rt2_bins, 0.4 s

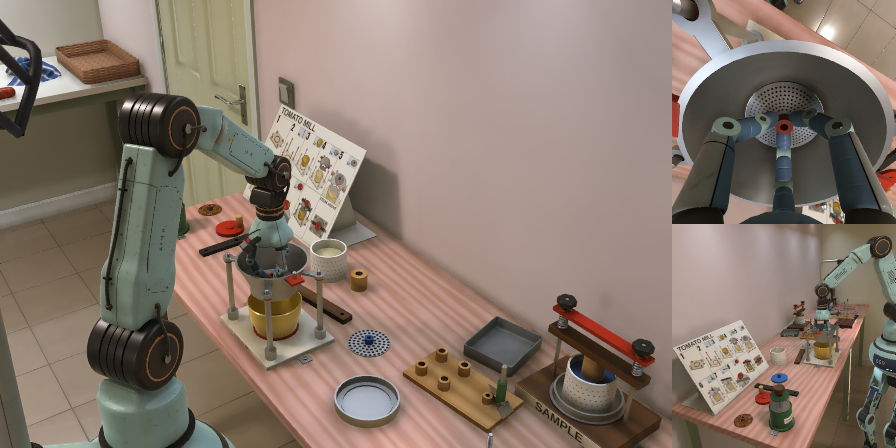R 338 -240 154, -3 1 -100, 92 40 -2, 14, tips 0 -16 145, 14 7 145, -12 7 145. Base. Camera -1021 -224 1043, 87 -10 -49, -12 -99 0

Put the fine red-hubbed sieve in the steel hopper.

0 128 127 126 128 128 128 254 128 128 128 128 128 128 128 128 128 128 128 128
